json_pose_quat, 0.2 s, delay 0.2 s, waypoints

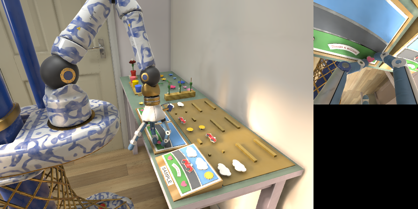R 345 -85 18, -3 -25 -97, -7 -97 25, 79, tips 0 -1 143, 26 15 148, -97 56 127. Base. Camera 191 -660 470, 25 86 -44, 96 -29 -3
{"arm": {"position": [0.345, -0.085, 0.018], "rotation": [0.124, 0.992, -0.036, -0.009], "gripper": 0.079, "thumb": [0.000, -0.001, 0.143], "index": [0.026, 0.015, 0.148], "middle": [-0.097, 0.056, 0.127]}, "base": [0.000, 0.000, 0.000]}

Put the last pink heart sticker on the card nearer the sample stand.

{"arm": {"gripper": 0.081, "index": [0.028, 0.016, 0.148]}}
